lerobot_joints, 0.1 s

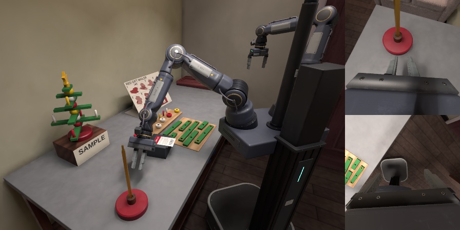R joints -10 12 9 97 -21 79 24, 407 -179 377, 0 0 -100, 0 -100 0, 110. L joints 51 45 -53 97 -22 13 -88, -34 705 107, -55 36 -76, 55 84 0, 24. Torso joints 576. Base. Camera -653 719 656, 86 -24 -45, -28 -96 -1
{"right_j1.pos": -9.7, "right_j2.pos": 11.5, "right_j3.pos": 8.6, "right_j4.pos": 97.5, "right_j5.pos": -21.2, "right_j6.pos": 78.6, "right_j7.pos": 23.9, "right_grip.pos": 100, "left_j1.pos": 50.7, "left_j2.pos": 44.9, "left_j3.pos": -52.8, "left_j4.pos": 97.4, "left_j5.pos": -22.3, "left_j6.pos": 13.3, "left_j7.pos": -87.8, "left_grip.pos": 22, "t1.pos": 576.0, "forward.pos": 0.0, "left.pos": 0.0, "turn_left.pos": 0.0}

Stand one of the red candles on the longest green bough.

{"right_j1.pos": -9.7, "right_j2.pos": 11.5, "right_j3.pos": 8.6, "right_j4.pos": 97.5, "right_j5.pos": -21.1, "right_j6.pos": 78.5, "right_j7.pos": 23.9, "right_grip.pos": 100, "left_j1.pos": 41.4, "left_j2.pos": 43.5, "left_j3.pos": -55.9, "left_j4.pos": 99.9, "left_j5.pos": -19.5, "left_j6.pos": 17.1, "left_j7.pos": -87.9, "left_grip.pos": 22, "t1.pos": 576.0, "forward.pos": -0.1, "left.pos": 0.1, "turn_left.pos": 0.0}
